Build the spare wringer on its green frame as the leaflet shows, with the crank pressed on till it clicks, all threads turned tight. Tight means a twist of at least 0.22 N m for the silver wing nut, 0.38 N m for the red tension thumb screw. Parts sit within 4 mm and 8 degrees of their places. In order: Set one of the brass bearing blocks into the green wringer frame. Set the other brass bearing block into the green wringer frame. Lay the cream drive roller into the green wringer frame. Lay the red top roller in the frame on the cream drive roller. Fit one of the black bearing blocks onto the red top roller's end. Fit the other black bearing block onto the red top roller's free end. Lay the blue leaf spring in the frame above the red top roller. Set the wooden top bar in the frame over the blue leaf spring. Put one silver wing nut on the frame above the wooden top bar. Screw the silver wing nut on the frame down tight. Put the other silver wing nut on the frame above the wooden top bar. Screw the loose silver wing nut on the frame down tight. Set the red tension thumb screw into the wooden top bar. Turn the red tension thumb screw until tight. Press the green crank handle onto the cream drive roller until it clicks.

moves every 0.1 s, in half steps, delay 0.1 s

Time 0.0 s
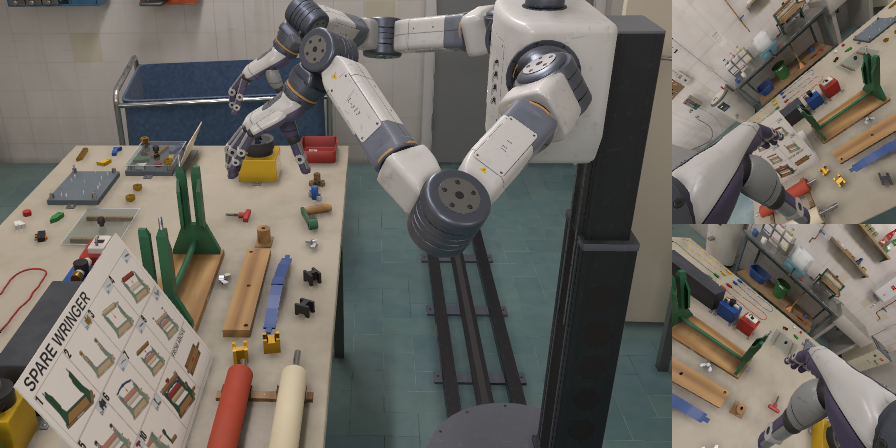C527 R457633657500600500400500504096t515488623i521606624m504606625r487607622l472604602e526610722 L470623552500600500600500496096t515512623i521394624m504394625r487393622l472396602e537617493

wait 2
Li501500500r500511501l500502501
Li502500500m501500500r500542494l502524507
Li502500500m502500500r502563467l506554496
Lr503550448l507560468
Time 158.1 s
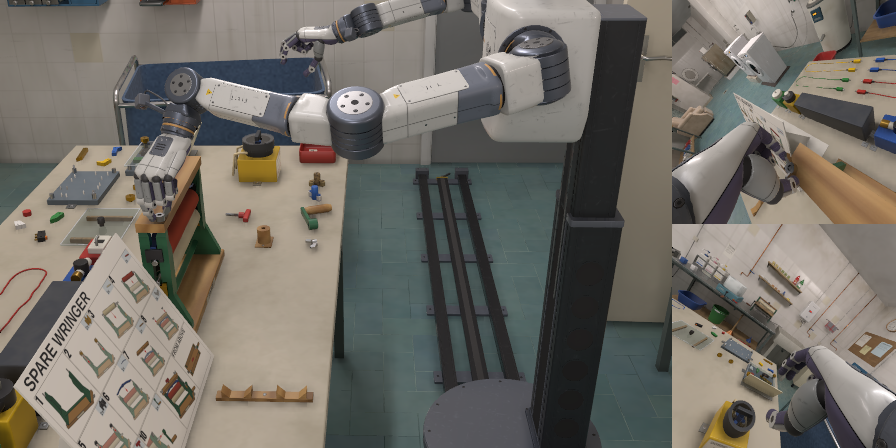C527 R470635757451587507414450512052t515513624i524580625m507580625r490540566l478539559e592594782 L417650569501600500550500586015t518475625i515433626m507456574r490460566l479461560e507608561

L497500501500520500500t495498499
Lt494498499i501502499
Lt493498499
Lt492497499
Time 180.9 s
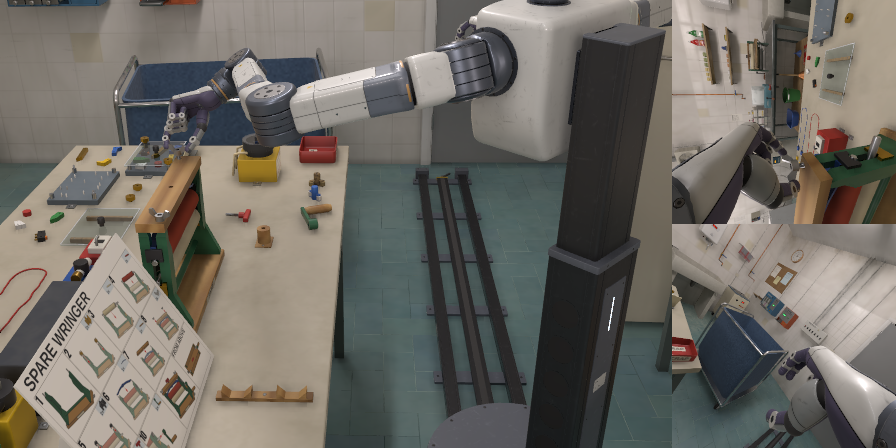C527 R590635793469587539447450569052t515513624i524580625m507580625r490540566l478539559e694594727 L411648645472569433593503465024t516480624i515426625m507455563r490457556l478458551e471613589

Lm500500501
hold
hold
L500502500492500503500
L500502500487500504500
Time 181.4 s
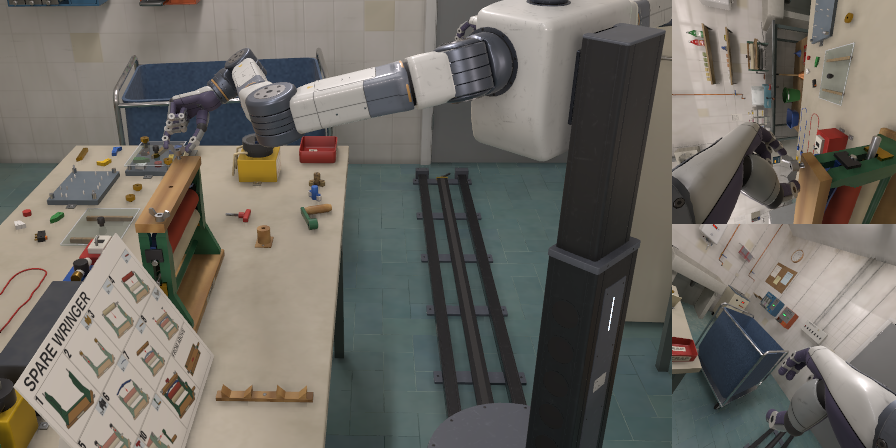C527 R590635793470587539447450569052t515513624i524580625m507580625r490540566l478539559e694594727 L411648645472569433593503465024t516480624i515426626m507455564r490457557l478459552e471613589

L500500500489500503500
L500500500
L500504500
L501508498t499493499
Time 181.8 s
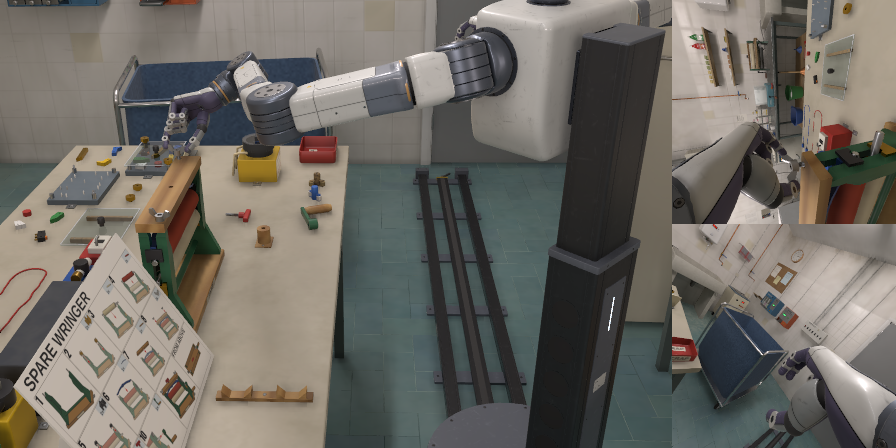C527 R590636793470587539447450569052t515513624i524580625m507580625r490540566l478539559e694594727 L411648645471564429593503464024t516480624i515426626m507455564r490457557l478459552e471613591

L500510500
L500510500
Lt501492499i501509499
Lt503490498i502511498
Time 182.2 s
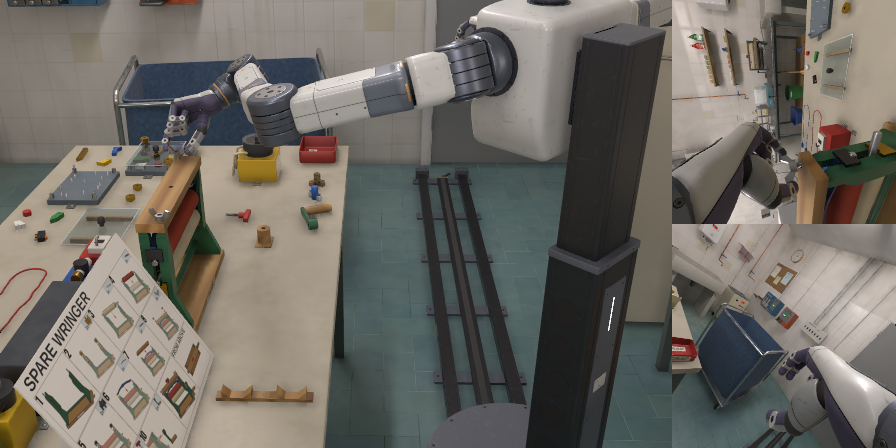C527 R590635793469587539447450569052t515513624i524580625m507580625r490540566l478539559e694594727 L411650645471564429593503465024t513480624i515426626m507455564r490457557l478459552e471613591

Lt503488498i502513498m500500499r500500499
Lt503487498i502515497l500499499
Lt504485497i502516496
Lt504483497i502518496
